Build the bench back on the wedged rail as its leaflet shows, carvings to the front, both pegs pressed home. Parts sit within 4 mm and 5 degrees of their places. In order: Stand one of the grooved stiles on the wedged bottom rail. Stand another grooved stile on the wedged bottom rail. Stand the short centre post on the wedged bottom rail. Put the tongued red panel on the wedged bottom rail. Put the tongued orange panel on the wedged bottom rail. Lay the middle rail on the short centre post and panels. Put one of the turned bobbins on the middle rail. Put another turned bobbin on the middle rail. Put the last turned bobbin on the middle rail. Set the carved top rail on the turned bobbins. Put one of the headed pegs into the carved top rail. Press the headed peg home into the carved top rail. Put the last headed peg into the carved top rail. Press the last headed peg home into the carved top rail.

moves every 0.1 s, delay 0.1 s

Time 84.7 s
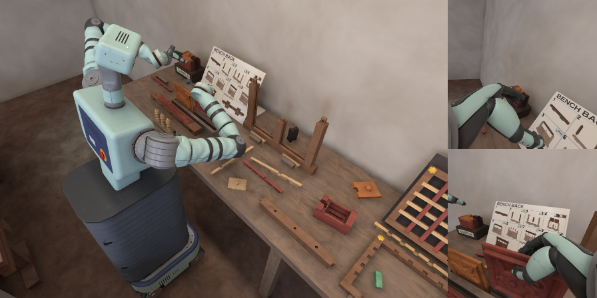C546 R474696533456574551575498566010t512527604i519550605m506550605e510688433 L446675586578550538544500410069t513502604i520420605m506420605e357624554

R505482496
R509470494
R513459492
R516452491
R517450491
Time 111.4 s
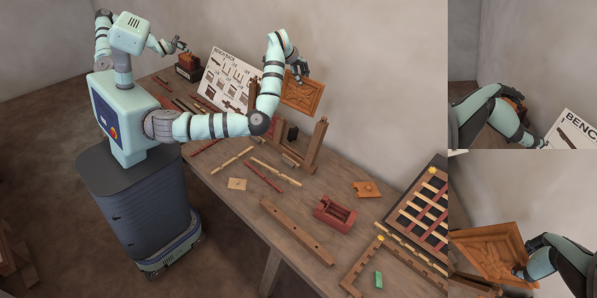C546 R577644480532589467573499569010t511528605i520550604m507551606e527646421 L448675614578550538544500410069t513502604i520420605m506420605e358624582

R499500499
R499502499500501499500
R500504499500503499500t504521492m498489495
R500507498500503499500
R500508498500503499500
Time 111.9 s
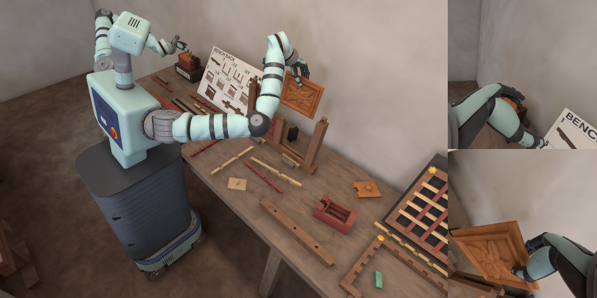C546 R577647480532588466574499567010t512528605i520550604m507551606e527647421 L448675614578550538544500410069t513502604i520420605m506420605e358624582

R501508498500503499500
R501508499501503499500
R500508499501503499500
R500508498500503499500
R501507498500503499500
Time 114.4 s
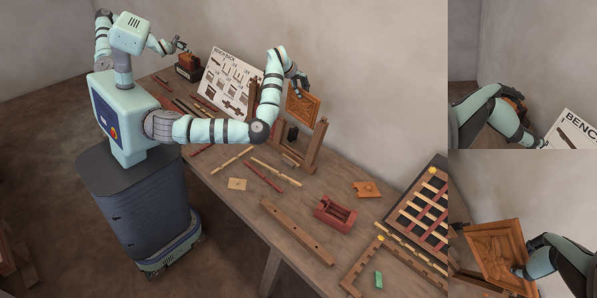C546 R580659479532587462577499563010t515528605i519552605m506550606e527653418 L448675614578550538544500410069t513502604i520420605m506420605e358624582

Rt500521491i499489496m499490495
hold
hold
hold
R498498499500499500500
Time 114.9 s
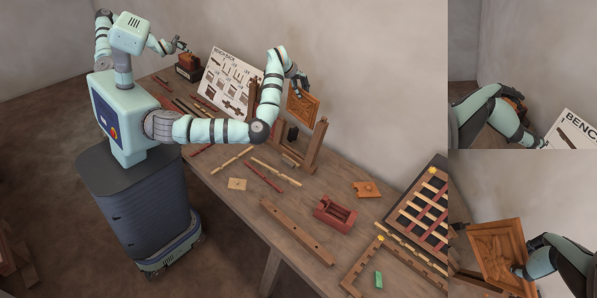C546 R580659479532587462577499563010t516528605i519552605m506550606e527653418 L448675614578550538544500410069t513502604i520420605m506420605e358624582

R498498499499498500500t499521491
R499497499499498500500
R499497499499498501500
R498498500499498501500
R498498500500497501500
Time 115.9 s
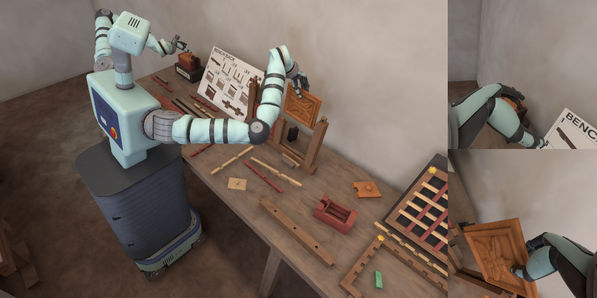C546 R580659479532587463572503569010t514528605i519551605m506550606e527653418 L448675614578550538544500410069t513502604i520420605m506420605e358624582

R499498499499498501500
R499497499499498501500t498521491
R498497499499497501500
R498498499500497502500
R499498499500498501500
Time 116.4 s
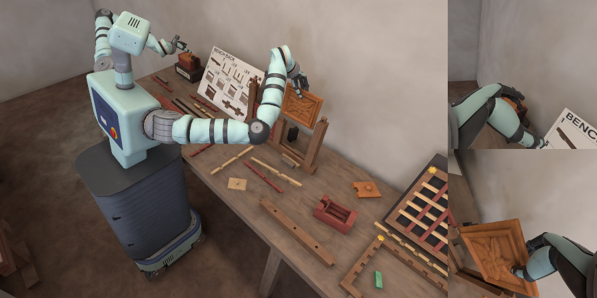C546 R579659479532587463568506573010t513528604i519551605m506551606e527653417 L448675614578550538544500410069t513502604i520420605m506420605e358624582

R499498499499498501500
hold
R498497500
hold
R498497500500499500500
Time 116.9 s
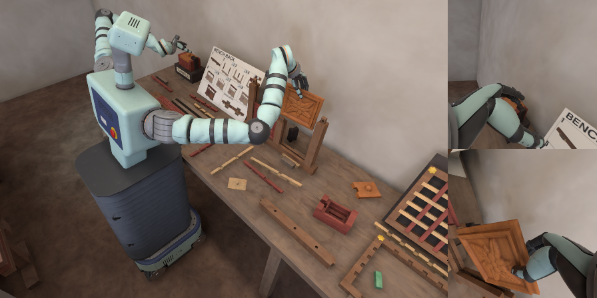C546 R580659479531587463566508575010t512528604i519551605m506551606e527653417 L448675614578550538544500410069t513502604i520420605m506420605e358624582

Rt501521492i499491497m498488494
R499498499
hold
hold
hold
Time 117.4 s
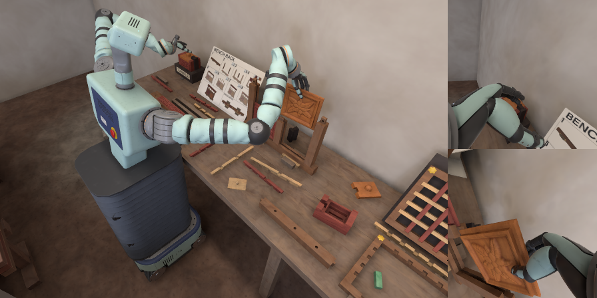C546 R580659479532587463565508575010t512528604i519551605m504551606e527653417 L448675614578550538544500410069t513502604i520420605m506420605e358624582

R500495498501503500500
R501493497502506499500
R503494496502507499500
R504495496501507500500
R503497496501505500500
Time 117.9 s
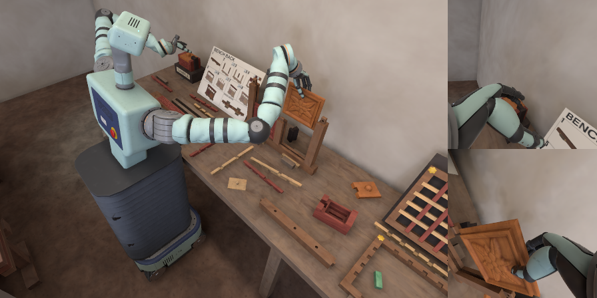C546 R581658478529588463572506570010t512528605i519551605m504551606e527652418 L448675614578550538544500410069t513502604i520420605m506420605e358624582

R501500496
R499502496
R499503496
R500504497
R501505497
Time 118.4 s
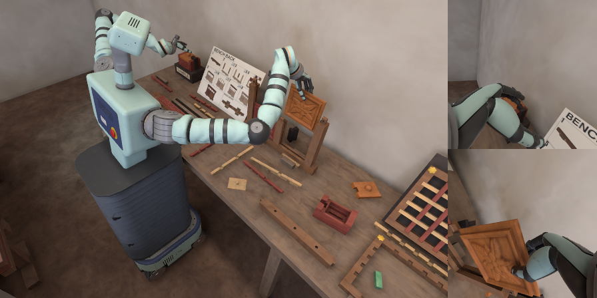C546 R582659476528589463574505567010t512528605i519551605m504551606e527652417 L448675614578550538544500410069t513502604i520420605m506420605e358624582

R501507498
R500508499
R499506500
R498504500
hold
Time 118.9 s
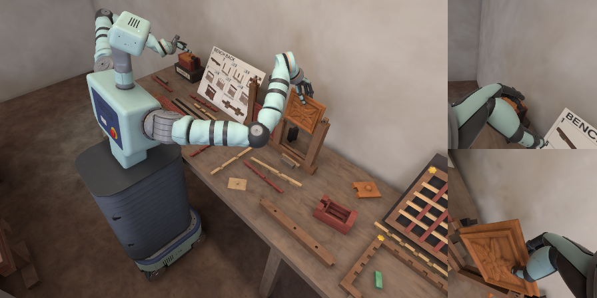C546 R583664476528588462574506567010t512528605i519551605m504551606e527655415 L448675614578550538544500410069t513502604i520420605m506420605e358624582

hold
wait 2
R498497500
R497495501
R496492502
R495490503
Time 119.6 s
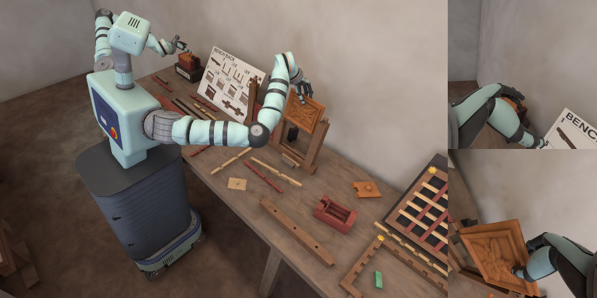C546 R583664476528589462574506567010t512528605i519551605m504551606e527655415 L448675614578550538544500410069t513502604i520420605m506420605e358624582

R495490504
R495489504
R495488503
R496487502
R497487501
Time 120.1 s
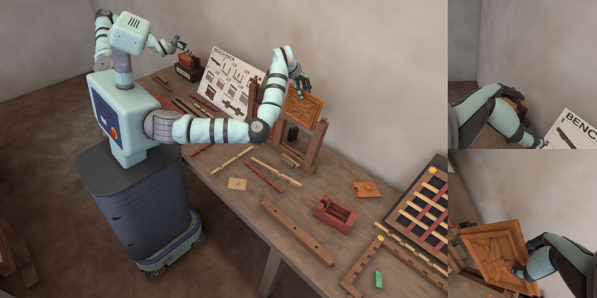C546 R581659478527589462574506567010t512528605i519551605m504551606e527653418 L448675614578550538544500410069t513502604i520420605m506420605e358624582

R498489500
R498491499
R498494499
R499496499
hold
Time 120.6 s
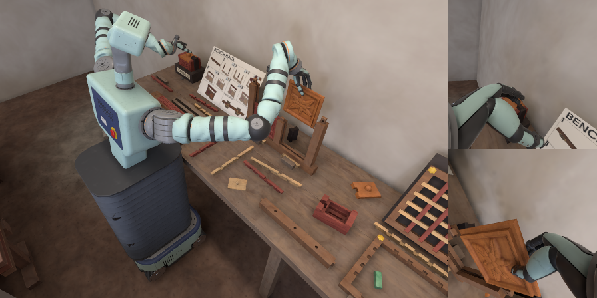C546 R580655478528589463574506567010t512528605i519551605m504551606e527650419 L448675614578550538544500410069t513502604i520420605m506420605e358624582

R498497500
hold
hold
hold
R499500499500500499500
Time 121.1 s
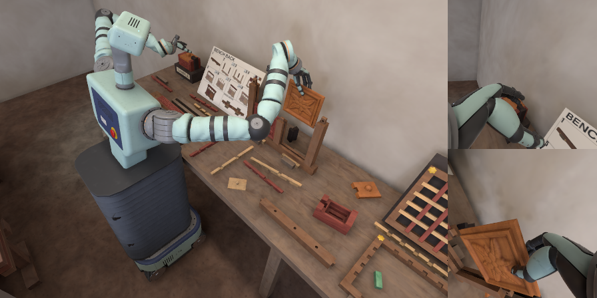C546 R580655478528589462574506567010t512528605i519551605m504551606e527650420 L448675614578550538544500410069t513502604i520420605m506420605e358624582

R499503498501500499500
R499507497502499498500
R499508497
R499508497501499498500
R500506497
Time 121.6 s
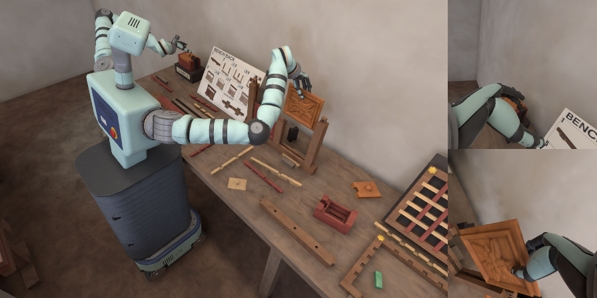C546 R581659478530588464573502568010t512528605i519551605m504551606e527653417 L448675614578550538544500410069t513502604i520420605m506420605e358624582

R501504496
R500503497
R499502497
R500502497
R501503497
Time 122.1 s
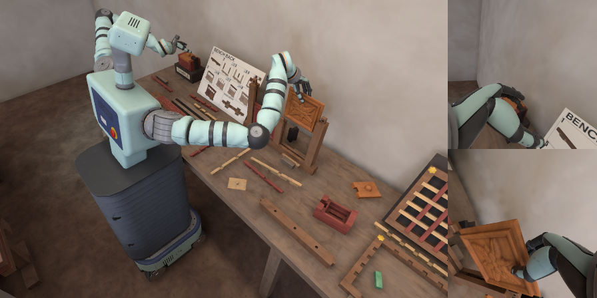C546 R582663476531588465573501569010t512528605i519551605m504551606e527655414 L448675614578550538544500410069t513502604i520420605m506420605e358624582

R501505497
R500507498
R499508499
R499506499
R498503499
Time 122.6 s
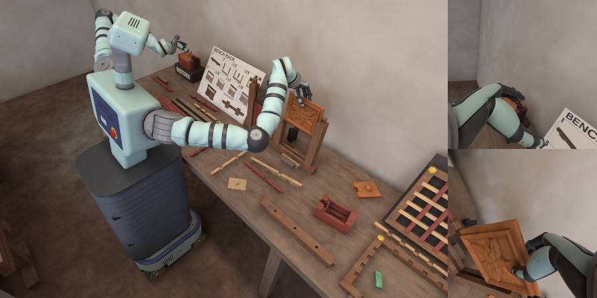C546 R583668475531588465573502569010t512528605i519551605m504551606e526657412 L448675614578550538544500410069t513502604i520420605m506420605e358624582

R498500500
hold
R498498500
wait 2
R499499499t500520492i499490496
R499500500
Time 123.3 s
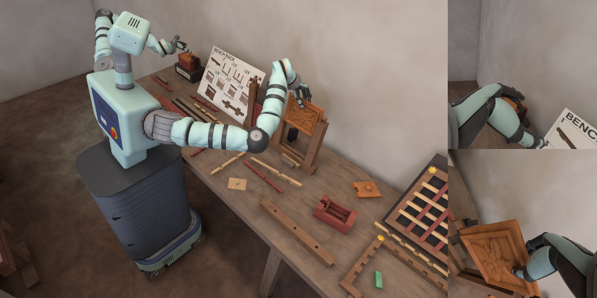C546 R583669475531588465573501569010t512528605i519551605m504551606e526657412 L448675614578550538544500410069t513502604i520420605m506420605e358624582

R498503500
R498505500501500500500
R499505499
R499505499
R498505500
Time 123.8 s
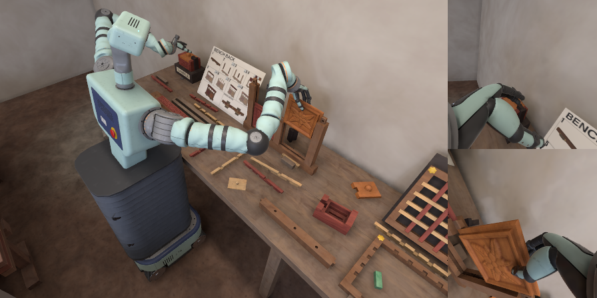C546 R583672475531589466573501568010t511528604i519551605m504550606e526659411 L448675614578550538544500410069t513502604i520420605m506420605e359624582

R498504501
hold
Rt504521492
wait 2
R498500501t506521492
R498498501
R498496501500500500500
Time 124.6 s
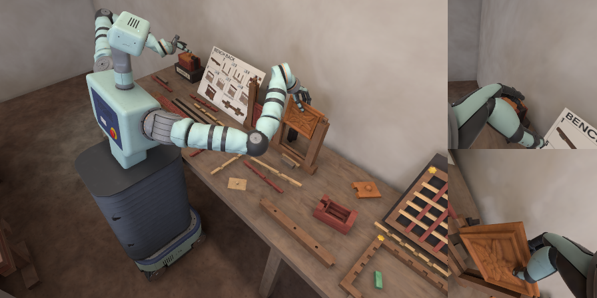C546 R583673475531589466573501568010t509528604i519551605m504550605e526659410 L448675614578550538544500410069t513502604i520420605m506420605e359624582

R498493500
R498491499
R499491498
R499492498
hold
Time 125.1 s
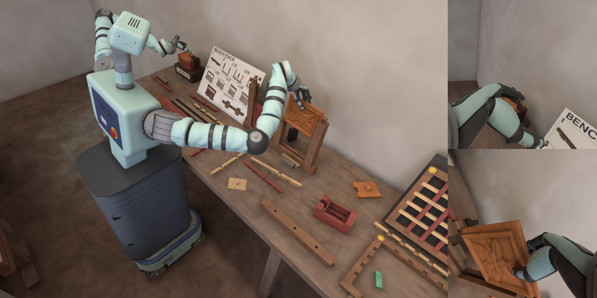C546 R583670475531589466573501568010t511528604i519551605m504550605e526658411 L448675614578550538544500410069t513502604i520420605m506420605e358624582

R498496499
hold
R499497500t505522492
hold
hold
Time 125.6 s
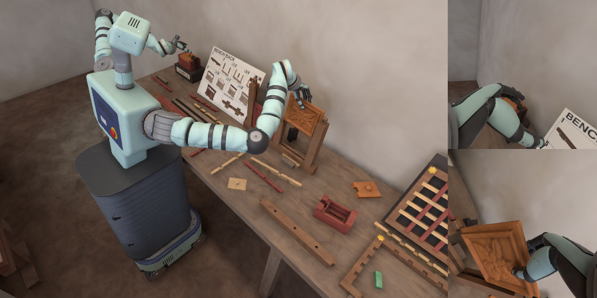C546 R583669475531589466573501568010t511528604i520551605m504550605e526658411 L448675614578550538544500410069t513502604i520420605m506420605e358624582

hold
hold
R498498500499500499500
R497500501498500499500
R497502502498500499500
R497503503498500498500
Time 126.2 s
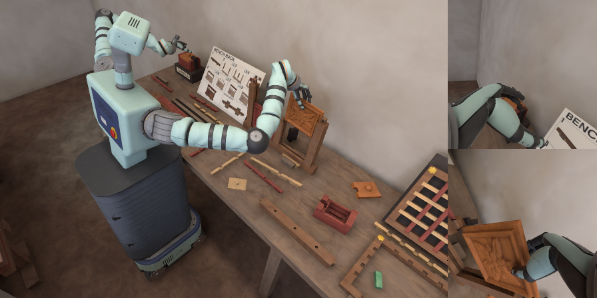C546 R583670475532588464573501568010t512528605i520551605m504550605e526658411 L448675614578550538544500410069t513502604i520420605m506420605e358624582

R498505502498500499500
R498506500
R498504500
R498504501
hold
